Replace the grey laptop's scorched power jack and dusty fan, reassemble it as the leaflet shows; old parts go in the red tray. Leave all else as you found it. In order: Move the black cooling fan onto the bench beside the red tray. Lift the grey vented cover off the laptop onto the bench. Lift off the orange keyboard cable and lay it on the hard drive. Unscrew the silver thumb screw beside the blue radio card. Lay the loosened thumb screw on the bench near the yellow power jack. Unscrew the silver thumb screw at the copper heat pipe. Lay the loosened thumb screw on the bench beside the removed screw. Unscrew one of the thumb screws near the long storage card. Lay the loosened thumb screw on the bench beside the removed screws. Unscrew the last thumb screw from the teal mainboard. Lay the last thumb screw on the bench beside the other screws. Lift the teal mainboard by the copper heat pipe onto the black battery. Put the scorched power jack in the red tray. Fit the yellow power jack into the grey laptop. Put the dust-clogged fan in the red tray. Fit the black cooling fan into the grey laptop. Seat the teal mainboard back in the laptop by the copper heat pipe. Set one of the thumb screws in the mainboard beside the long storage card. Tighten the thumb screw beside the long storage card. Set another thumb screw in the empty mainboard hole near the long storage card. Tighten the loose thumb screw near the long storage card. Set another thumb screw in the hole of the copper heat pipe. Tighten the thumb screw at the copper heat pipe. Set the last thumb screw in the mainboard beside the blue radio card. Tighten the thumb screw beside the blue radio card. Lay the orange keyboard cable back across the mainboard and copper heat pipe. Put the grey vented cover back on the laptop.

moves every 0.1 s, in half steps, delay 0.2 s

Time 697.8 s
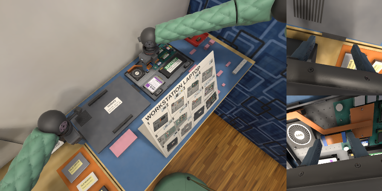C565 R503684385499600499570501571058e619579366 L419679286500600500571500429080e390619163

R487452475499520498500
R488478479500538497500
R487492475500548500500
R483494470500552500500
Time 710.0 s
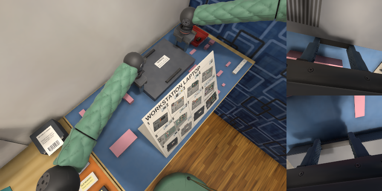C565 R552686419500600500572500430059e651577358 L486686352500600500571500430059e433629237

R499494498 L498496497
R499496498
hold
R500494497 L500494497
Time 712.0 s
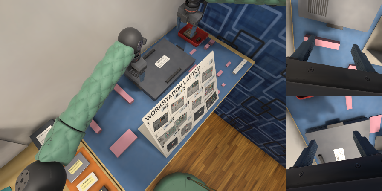C565 R552655419500600500571500430080e658569355 L486655352500600500571500429080e427615240

L499494496
hold
hold
hold
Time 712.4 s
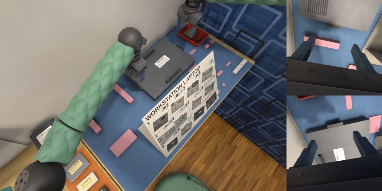C565 R552655419500600500571500430080e658569355 L485654352500600500571500429080e427615240

hold
hold
hold
hold
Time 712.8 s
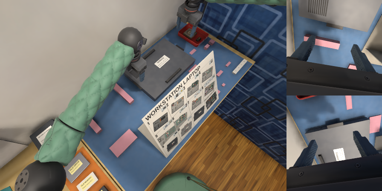C565 R552655419500600500571500430080e658569355 L485654352500600500571500429080e427615240

hold
hold
hold
hold
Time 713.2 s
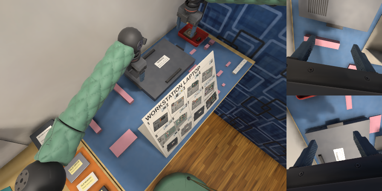C565 R552655419500600500571500430080e658569355 L485654352500600500571500429080e427615240

done
